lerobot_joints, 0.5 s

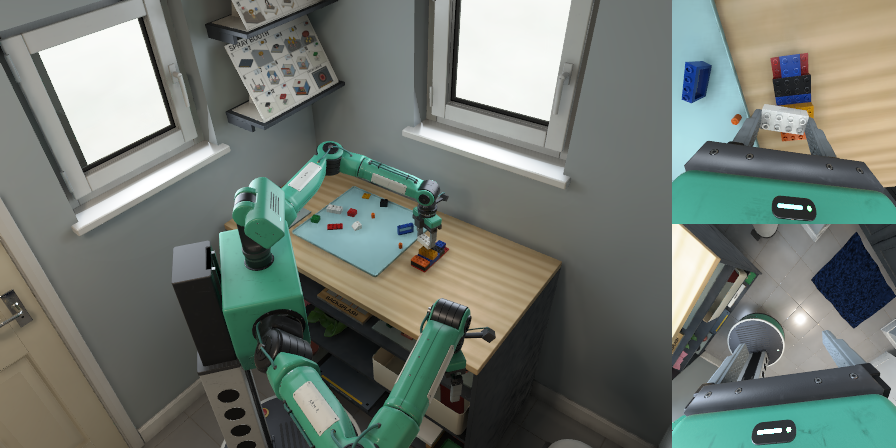R joints 133 71 -115 120 -70 98 -132, 447 -366 271, 0 0 -100, 0 -100 0, 110. L joints 101 49 -112 88 98 -77 56, 646 336 85, -1 0 -100, 32 -95 0, 62. Torso joints 612. Base. Camera 123 -1094 1374, 11 78 -62, 98 -20 -8
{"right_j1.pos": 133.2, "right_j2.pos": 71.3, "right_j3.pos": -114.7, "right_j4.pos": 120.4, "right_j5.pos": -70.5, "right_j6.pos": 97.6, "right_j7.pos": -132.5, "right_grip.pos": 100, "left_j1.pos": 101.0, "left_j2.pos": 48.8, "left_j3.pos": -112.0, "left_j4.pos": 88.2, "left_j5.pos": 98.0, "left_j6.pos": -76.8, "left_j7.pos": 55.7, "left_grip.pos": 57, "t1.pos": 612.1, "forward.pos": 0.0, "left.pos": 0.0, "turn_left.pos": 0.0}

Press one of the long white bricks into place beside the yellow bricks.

{"right_j1.pos": 133.3, "right_j2.pos": 71.3, "right_j3.pos": -114.7, "right_j4.pos": 120.4, "right_j5.pos": -70.3, "right_j6.pos": 97.7, "right_j7.pos": -132.5, "right_grip.pos": 100, "left_j1.pos": 100.4, "left_j2.pos": 44.8, "left_j3.pos": -113.7, "left_j4.pos": 82.2, "left_j5.pos": 99.6, "left_j6.pos": -75.1, "left_j7.pos": 70.4, "left_grip.pos": 45, "t1.pos": 611.2, "forward.pos": 0.1, "left.pos": 0.0, "turn_left.pos": 0.0}
